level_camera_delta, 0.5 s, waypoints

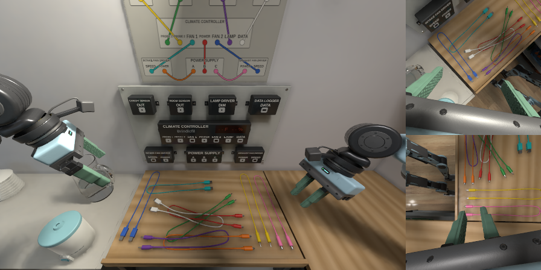R 278 361 222, -38 92 -7, -21 -1 98, 26. L -268 264 250, 29 93 21, 58 0 -81, 110. Base. Head 0 34. Camera 581, 0 55 83, 100 0 0

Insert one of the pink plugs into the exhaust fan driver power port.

R508574479500429500500 L500500500 B500500500 E500500
